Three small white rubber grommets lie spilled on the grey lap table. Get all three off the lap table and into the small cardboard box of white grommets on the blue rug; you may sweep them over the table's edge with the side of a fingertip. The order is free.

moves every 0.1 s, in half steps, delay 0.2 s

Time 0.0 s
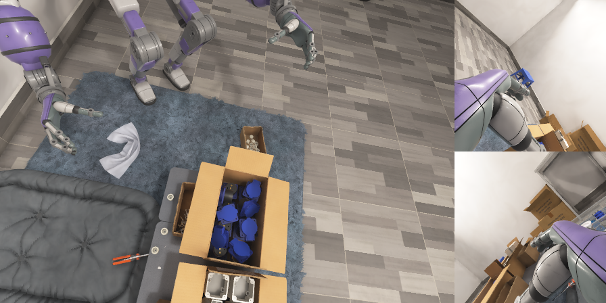C563 R427640329594511469470487405096t515488623i521606624m504606625r487607622e374583408 L560601381455506411410498544096t515512623i521394624m504394625r487393622e515601494

hold
Rm500498500
Ri498500500m500481499r500489501
Ri496500500m500456485r500458494
Ri495500500m502446462r502437467
Rm502461457r503451448
Ri498500500m502484470r502480459
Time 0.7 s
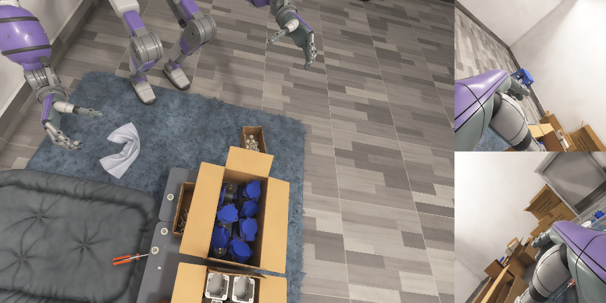C563 R427640329594511469470487405085t515488623i518605624m504571616r487575619e374583408 L560601381455506411410498545096t515512623i521394624m504394625r487393622e515601494

Rr501497481
Rm500499494r500499493
Ri500499500m500500496r500500495
R503500497503500503500t500506501i500494501m500500497r500501496 L500500500
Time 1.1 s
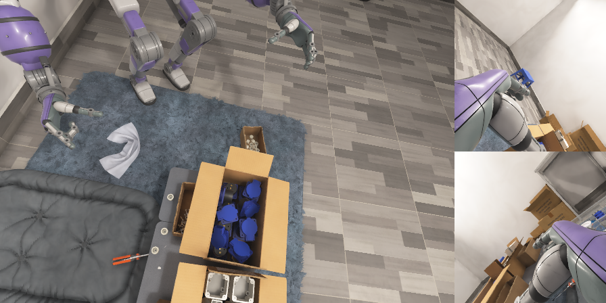C563 R427640329594511469470487405072t515488623i515605624m506544578r490540571e374583408 L560601381455506411410498545096t515512623i521394624m504394625r487393622e515601494

R509500495505498509500t500511501i500489501
R515498491510498517500t500512501i500486501
R521498487513498525500t500513500i500486500
R529496484515496530500t500512500i500487500
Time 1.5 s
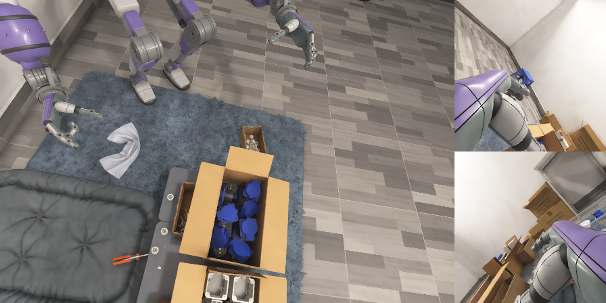C563 R428640329594516470471488405058t515496624i515596625m506544574r490540566e374582408 L560601381455506411410498544096t515512623i521394624m504394625r487393622e515601494

R537498479512494533500t500513500i500487500
R546498474508494538500t500513500i500488500
R554500471505494539500t500511500i500495500
R559500468504496541500t500508500i500495500
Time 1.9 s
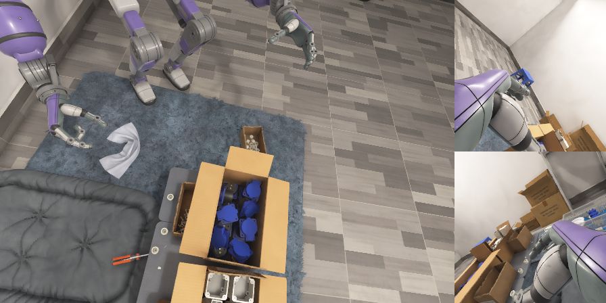C563 R434641325589538475477491403034t515512624i515578625m506544574r490540566e370578409 L560601381455506411410498544096t515512623i521394624m504394625r487393622e515601494

R566500463503498540500t500502499i500494499
R571502460503500540500t501516496i502479495m500500497r500500498
R578504459504502541500t500499500i499500500m500499500r500499500
R585506453509504541500t501514498i501490498m500500499r500500499e610578481
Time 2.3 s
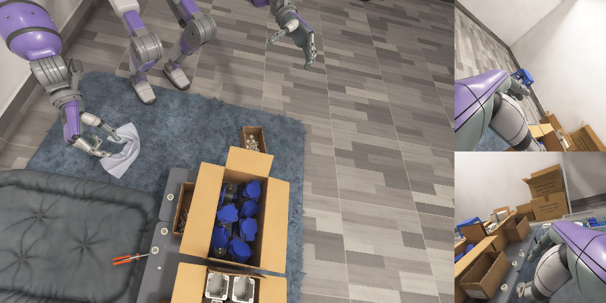C563 R446642318575562478482488402021t515521624i516570625m506544574r490540566e377586411 L560601381455506411410498544096t515512623i521394624m504394625r487393622e515601494

R590508451512508540500t499494502i498510502m500500502r500500501e618568461
R586508451514508534500e614554446
R576508458517508531500i499509502e604538439
R557506468516506524500
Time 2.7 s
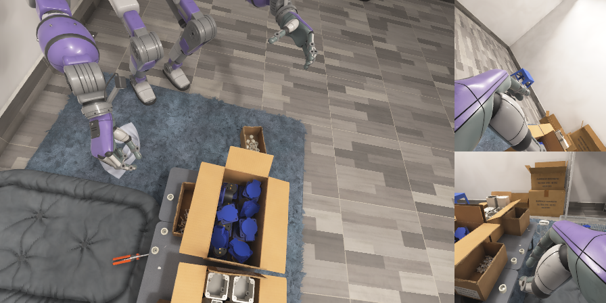C563 R463644309555581481482489402012t515528624i516566624m506543574r490540565e398601407 L560601381456506411410498544096t515512623i521394624m504394625r487393622e515601494

R542504477512504518500
R525504487509502510500
hold
hold
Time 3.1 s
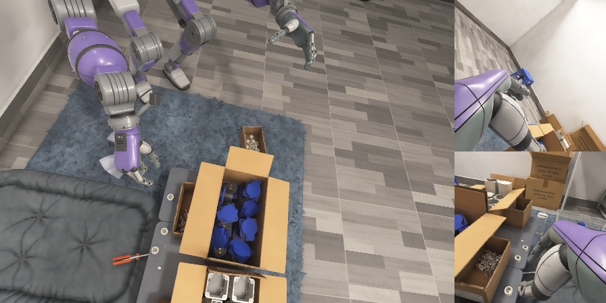C563 R474646303541590487479496402020t515522624i515572626m506543575r490540566e415606397 L560601381456506411410498544096t515512623i521394624m504394625r487393622e515601494

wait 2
R500502500 L500498500
R500508500e512512507 Le503506503
R500518500e519522512 Le507514505
R500526500e521530513 Le510520506
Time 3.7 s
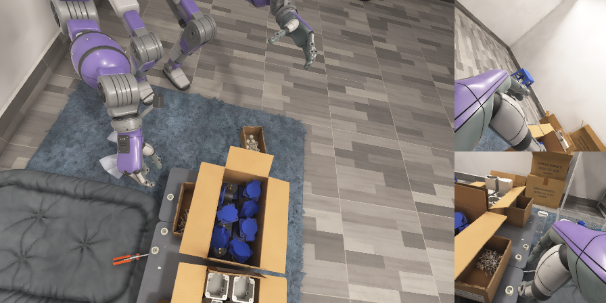C563 R474646302540591488479497402020t514522625i515572626m506543575r490540566e417606395 L560601381455506411410498544096t515512623i521394624m504394625r487393622e515601494

R500530500e519536510 Le510524506
R500534500e519540510 Le509530504
R501538498e518542508 Le508534501
R501540498e517542507 Le504536500
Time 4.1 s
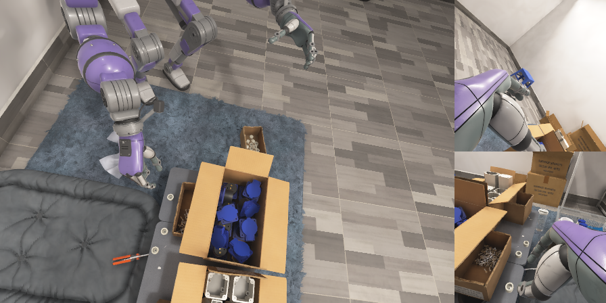C563 R474651303540591489479497402020t515522625i515572626m506543575r490540566e421612397 L560601381456506411410498544096t515512623i521394624m504394625r487393622e516605496

R500538500e517540507 Le503536497
R500536500e516534509 Le502532494
R500536500e516530509 L500500500e502528494
R500532500e515524506 Le502524494
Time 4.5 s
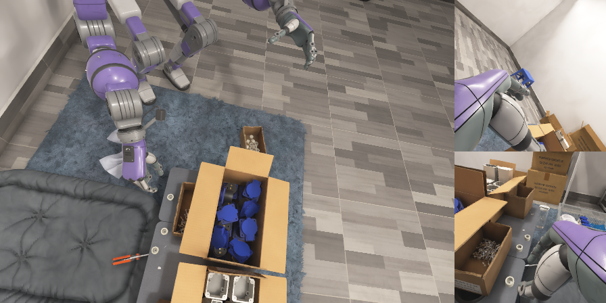C563 R474659302540591488479497402020t514522625i515572626m506543575r490540566e425620399 L560601381456506411410498544096t515512623i521394624m504394625r487393622e518612495

R502528501e514520508 Le502520496
R500522500e512514507
R498514499e513508505
Re510502506
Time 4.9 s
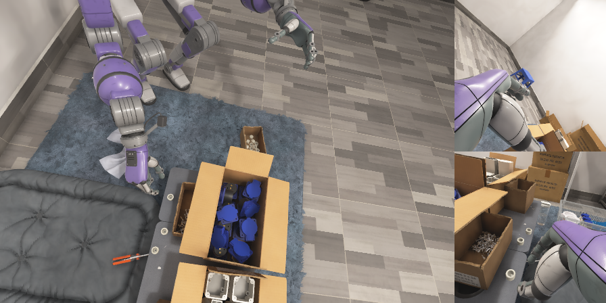C563 R474665302540591488479497402020t514522625i515572626m506543575r490540566e428626400 L560601381455506411410498544096t515512623i521394624m504394625r487393622e518617495

R502502501
hold
hold
hold
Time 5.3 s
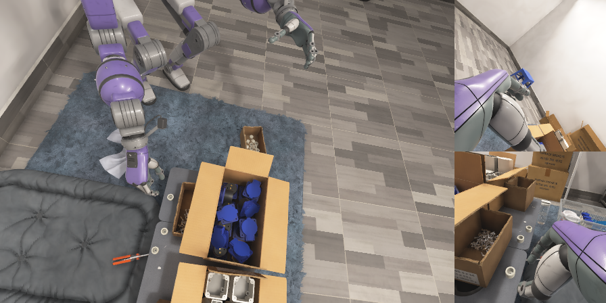C563 R474667302540591488479497402020t514522625i515572626m506543575r490540566e430627401 L560601382456506411410498544096t515512623i521394624m504394625r487393622e518618494

hold
Li499500500m500510500r500504501
Li497500500m500534493r500524499
Li495500500m501554471r501557481
Li495500500m502547457r502558455
Lm501525463r503536451
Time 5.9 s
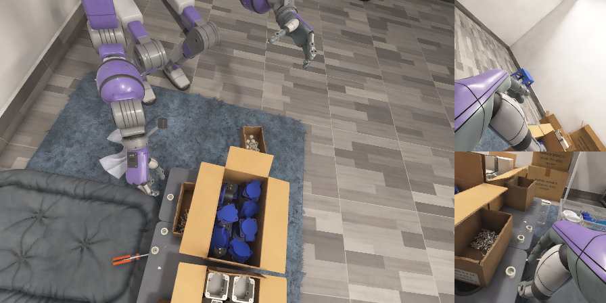C563 R474667302540591488479497402020t515522625i515572626m506543575r490540566e430627401 L560601381455506411410498544095t515512623i520394624m504409624r487402623e518618494

hold
Lm501502493r501501489
Lm501500495r500500495
Lr500499496
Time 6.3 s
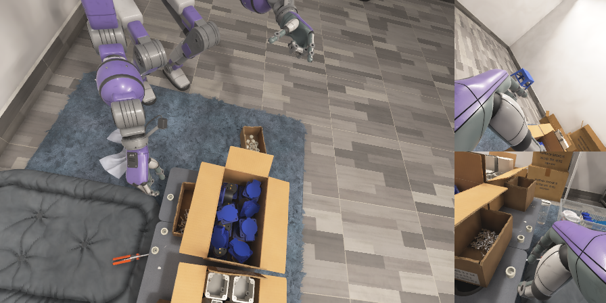C563 R474667302540591488479497402020t514522625i515572626m506543575r490540566e430627401 L560601382455506411410498544072t515512623i515395624m506456580r490461572e518618494

hold
hold
hold
hold
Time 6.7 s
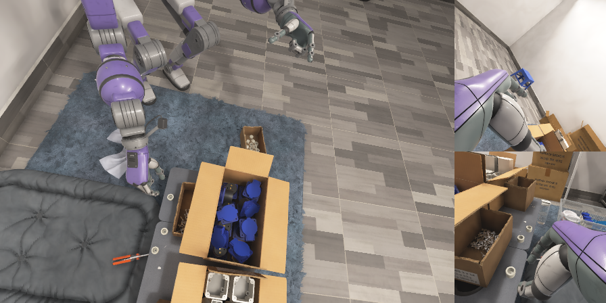C563 R474667302540591488479497402020t514522625i515572626m506543575r490540566e430627401 L560601381455506411410498544072t515512623i515395624m507456575r490460566e518618494

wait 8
R510514491e495500485
R520528483e491500470
R529542473e491500455
R531548474t501504500i500496500e490498450
R524542480t500510500i500491500e490496457
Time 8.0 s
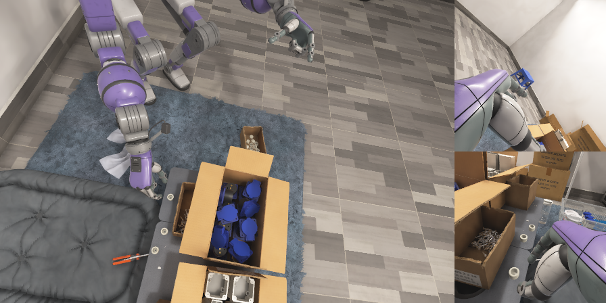C563 R477671300540591488479497402020t514522625i515572626m506543575r490540566e429627398 L560601381455506411410498544072t515512623i515395624m507456575r490460566e518618494

R514532488t500510500i500489500e489494469
R504518495t500505499i500494499m500500498r500500499e492496484
Rt500501500i500497500m500500499r500500501
Rt500502499i501496499r500499500
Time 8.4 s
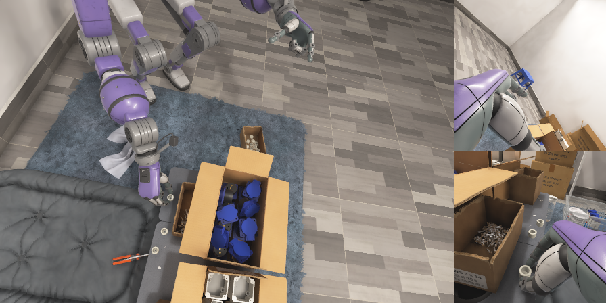C563 R481679296540591488479497402007t515531625i515562626m506543574r490540566e427626390 L560601382455506411410498544072t515512623i515395624m507456575r490460566e518618494

R500502500t500504499i501495499m500500498r500500498
Rm500500497r500500497
Rt499504499m500500497r500500497
Rm500500497r500501497
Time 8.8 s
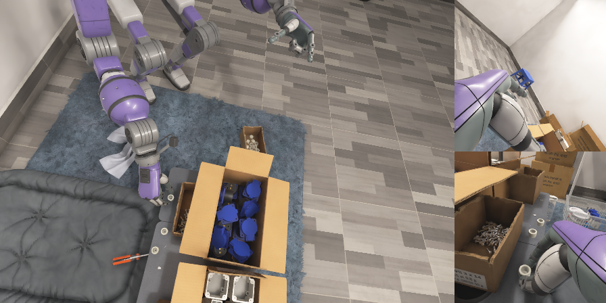C563 R481679296540591488479497402006t516531624i516561625m506544572r490540565e426626389 L560601382455506411410498544072t515512623i515395624m507456575r490460566e518618494

hold
hold
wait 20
R500484506e483498499 L486510492503500499500t500497501i500509502
R499470517e467496501 L470522483506500496500t500491502i500514502
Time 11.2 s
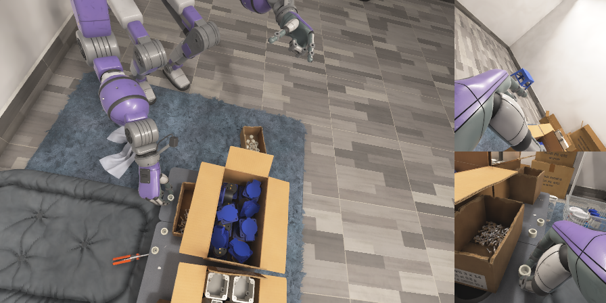C563 R481679296540591488479497402006t516531624i516561625m506544569r490541561e426626389 L560601382455506411410498544072t515512623i515395624m507456575r490460566e518618494

R509474545e461496516 L453534472512502492500t500489501i500516501
R521490574e465498531 L444544463515502491500t500488500i500511500
R526504583e470498535 L437550458518502488500t500490500i500511500e465512474
R526512572e477496525 L435552458521502487500t500489500i500512500e476508479
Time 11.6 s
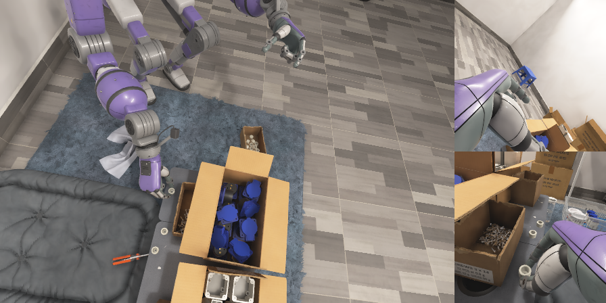C563 R482675303540591488479497402006t515531624i516561625m506544569r490541561e421625390 L553607377455513412411498545054t515502625i515411626m507456575r490460566e514619492

R517520548e487498516 L434554455523502486500t500488500i500511500e484508480
R507524520e499500508 L443550461521502487500t500490500i500505500e495508481
R503520508 L463532474515502491500t500490500i500505500e524502499
L487512490t500495500i500501500e558492518
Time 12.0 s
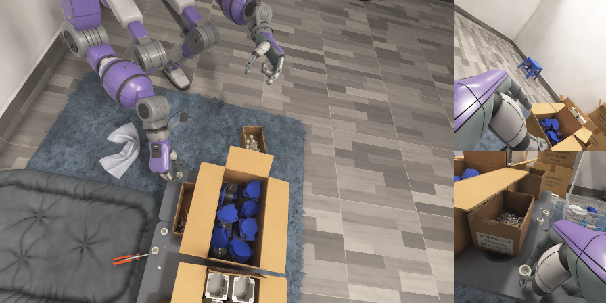C563 R486678315540591488479496402006t515531624i516561625m506544569r490541561e417625396 L540618368456529415411500546033t515488625i515424626m507456575r490460566e508622487

Lt500492499i501513498m500500498r500500499e576486526
Lt500499500i500502500m499500500r499500500e576482526
Lt500498500i500503500r499500500e574482520
Lt500499500i500496500m500500501r500500501e572480515
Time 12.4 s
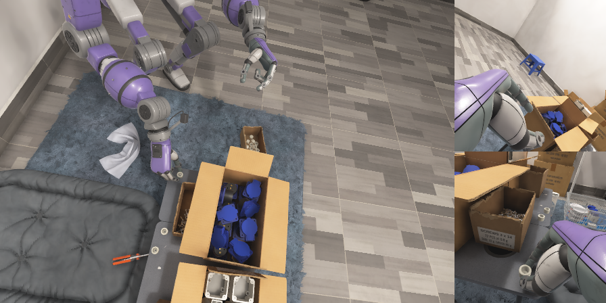C563 R487679315540591488479497402006t515532624i516561626m506544569r490541561e417625396 L537621366457534417411500546020t515479624i516433625m507456574r490460566e516621489

Li500498500r501500500e569478512
Le566476508
Le566474504
Le565472501
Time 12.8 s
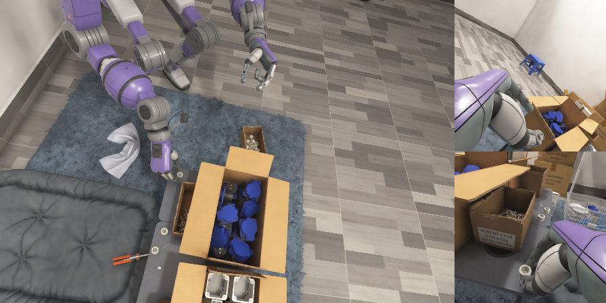C563 R487679315540591488479497402006t515532624i516561626m506544569r490541561e417625396 L537621366456534417411501546020t515478624i516430625m506456574r490460566e531617492

Le566470497
Le565468495
Le565466490
Le565464486
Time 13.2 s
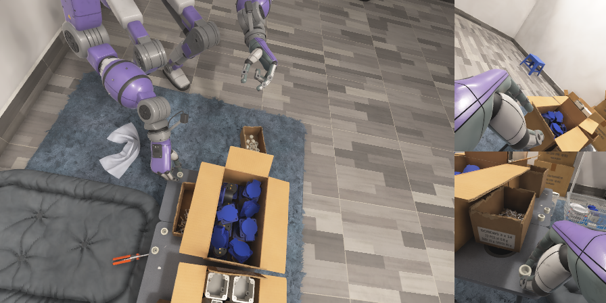C563 R487679315540591488479497402006t515532624i516561626m506544569r490541561e417625396 L537621366457534417411501546020t515478624i516429625m506456574r490460566e544611492

Le563462483
Rt501503500m500500499r500500499 Le563458479
Le559458477
Rt501502500i500497499 L495504496503502499500e550466469
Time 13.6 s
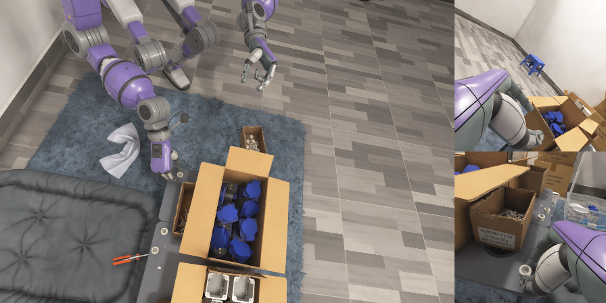C563 R487679315540591488479497402006t515532624i516561626m506544569r490541561e417625396 L537621366457534417411501546020t515478624i516429625m506456574r490460566e557604489

Rt500501500i500499500m500500501r500500501 L474524480511502494500e523500451
Rt500499500i500501500 L450544464521502487500e496534433
R500502500t499498500i500501500 L438554457527504483500e479548422
R498496499t500497500i500502500 L435556453527504483500e470550416
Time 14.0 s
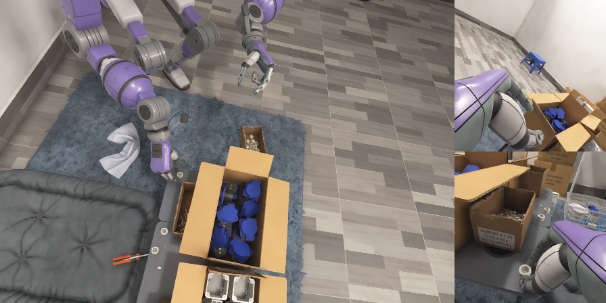C563 R487679315540591488479497402006t515532624i516562626m506544569r490541561e417625396 L534624364457539419412501547020t515478624i516429625m506456574r490460566e566599482

R496482500t500496500i500502500 L437554454527504483500e464546415
R486466496t500493500i500507500m500500501r500500501 L436556451529504484500e459542411
R467454490t500494500i500508500m500500502r500499503 L438556452529502484500e456536410
R447452482i499506500m500499503r500499503 L440556453527502483500e452530413
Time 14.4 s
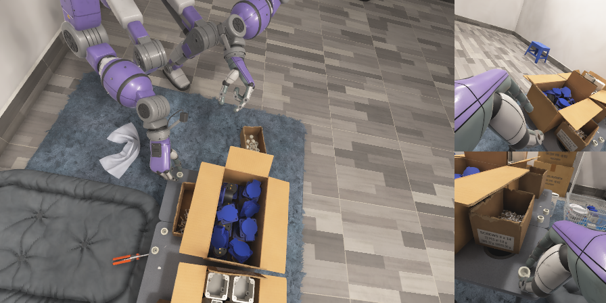C563 R486677316540591488479497402011t515528624i516564626m506544569r490541561e417625396 L521636355461558429413502549020t515478624i516429625m506456574r490460566e560609466

R430460466t500498500m500500503r500500503 L438556450525502482500e446526412
R424470448r500500502 L439556448524504484500e441520414
R435484427499498497500t500499500m500500502 L442554447523502486500e442510415
R446492412 L442556447523502486500e441502412
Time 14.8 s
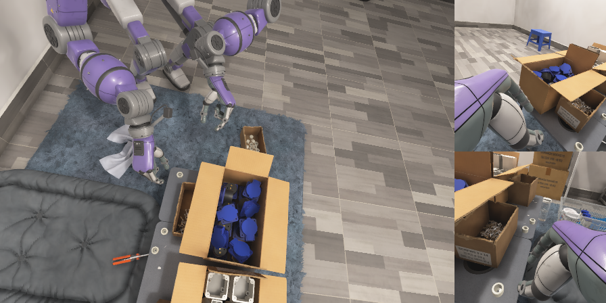C563 R474668310540591488479497402019t515523624i515571626m506543573r490540565e407622394 L509649345468574441414504551020t515478624i516429625m506456574r490460566e550615448

R452496404 L445554446521502487500e436498415
R454496409501498498500 L447552445518502488500e432494426
R459496418 L449550446515502491500e433486426
R465498429 L453544446511502494500e443478428
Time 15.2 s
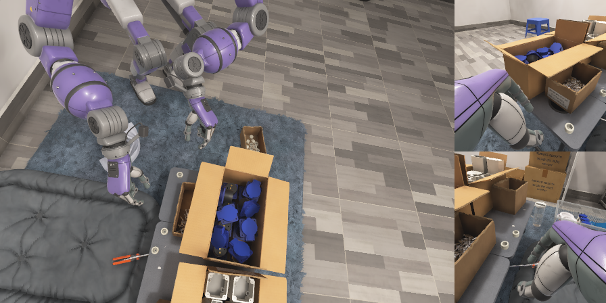C563 R463667293542590488480497402020t515523624i515571626m506543574r490540566e400616381 L497661335475585454416503553020t515478624i516429625m506456574r490460566e538617430

R474500448498500499500 L468534458e456480445
R482498466 L480522470
R490498483 L491510485
hold
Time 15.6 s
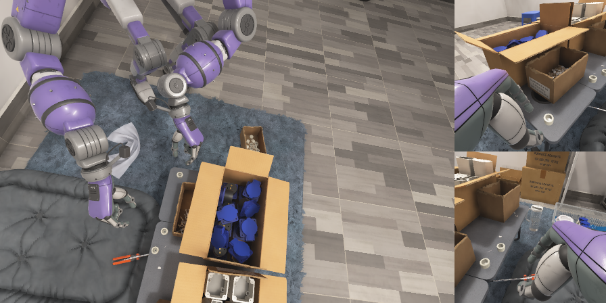C563 R457666280543590489481497402020t515523624i515571626m506543574r490540566e398611370 L489669325478589460416503554020t515478624i516429625m506456574r490460566e526613417

L500500500
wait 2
L501502498
L501508487
L502518475
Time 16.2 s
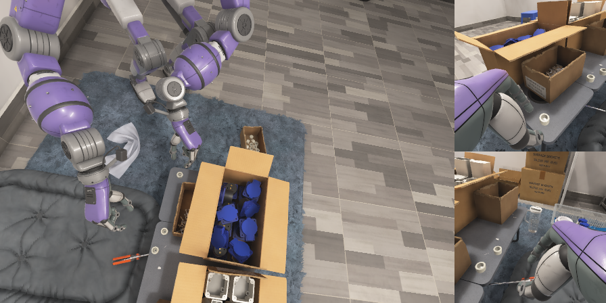C563 R456666278543590488481496402020t515523624i515571626m506543574r490540566e398610369 L488670324477589460416503554020t515478624i516429625m506456574r490460566e523612415

L502530464
L502536464t500497500i500502500
L502534475t500492500i500508500
L501526487t500488500i500511500
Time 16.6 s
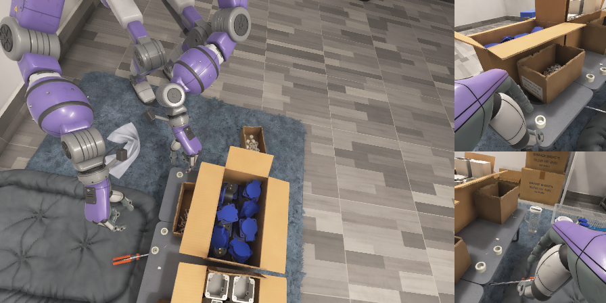C563 R456666278543590488481496402020t515523624i515571626m506543574r490540566e398610369 L489674319477589460416503554020t515478624i516429625m506456574r490460566e519611412

L500516496t500497500i500504500
L501504498t500496499i500504499m500500498r500500498
Lm500500497r500500497
Lt500496499i500504499m500500497
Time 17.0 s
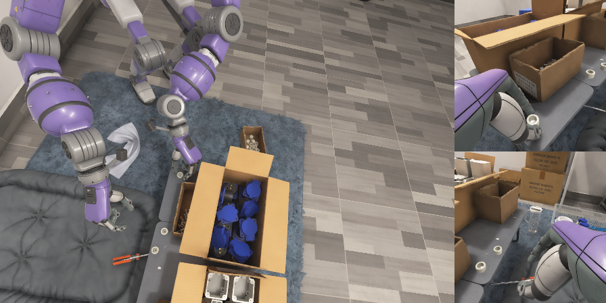C563 R456666278543590488481496402020t515523624i515571626m506543574r490540566e398610369 L489679315477589460416503554008t515470625i515437626m506456574r490460566e514609409

Lm500500497r500500497
Lm500500497
Lr499499498
Lm500500498
